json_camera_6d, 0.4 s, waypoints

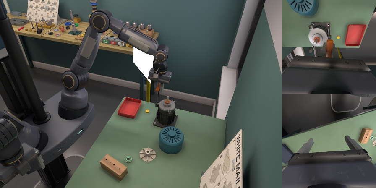R -380 281 716, 0 78 63, 52 -54 66, 110. L 96 -18 1161, -1 78 63, -91 -26 31, 15. Camera 1751, 0 -78 -63
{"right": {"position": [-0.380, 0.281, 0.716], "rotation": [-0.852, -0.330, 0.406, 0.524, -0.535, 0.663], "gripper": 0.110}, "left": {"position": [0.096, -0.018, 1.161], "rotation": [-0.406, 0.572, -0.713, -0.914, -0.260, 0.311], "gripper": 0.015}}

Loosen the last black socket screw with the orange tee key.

{"right": {"position": [-0.380, 0.281, 0.716], "rotation": [-0.852, -0.330, 0.407, 0.524, -0.536, 0.663], "gripper": 0.110}, "left": {"position": [0.096, -0.017, 1.162], "rotation": [0.528, 0.531, -0.663, -0.849, 0.333, -0.410], "gripper": 0.000}}
